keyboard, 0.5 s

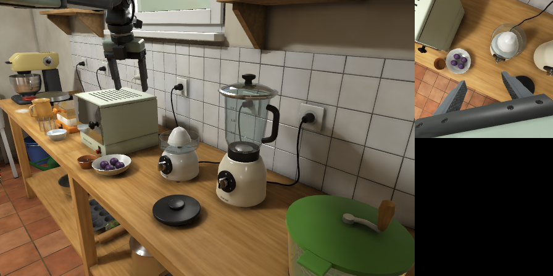R -236 173 898, 3 97 24, 99 0 -15, 77. Camera 1396, 1 36 93, 100 -2 0

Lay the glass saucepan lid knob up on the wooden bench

> d110 r23 s28 i14 e9 l3
